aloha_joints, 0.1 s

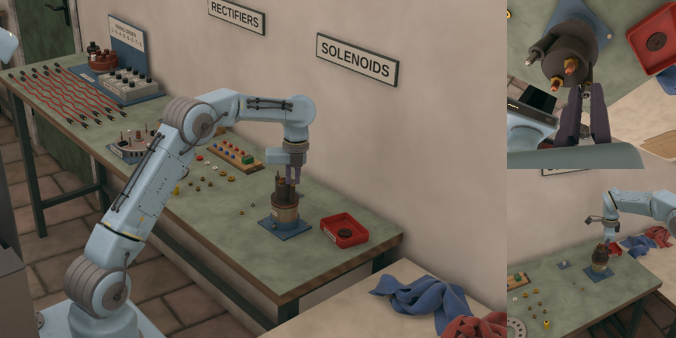R joints -10 40 -10 70 -18 84 103, 662 54 164, 0 0 -100, 80 -60 0, 11. Torso joints 487. Camera -399 -1164 1080, 53 70 -48, 79 -61 -1
[-0.181, 0.691, -0.171, 1.226, -0.308, 1.467, 1.802, 0.16, 0.487]

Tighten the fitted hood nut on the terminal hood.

[-0.224, 0.695, -0.254, 1.229, -0.262, 1.481, 2.195, 0.09, 0.486]
